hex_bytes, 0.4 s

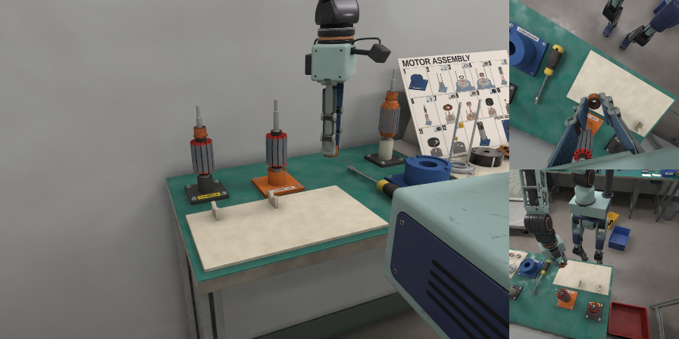R 142 218 654, 0 100 0, -43 1 -90, 27. Base. Camera 362, -1 38 92, 100 4 0

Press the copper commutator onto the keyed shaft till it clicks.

4F46844A0800800800FFE800800800
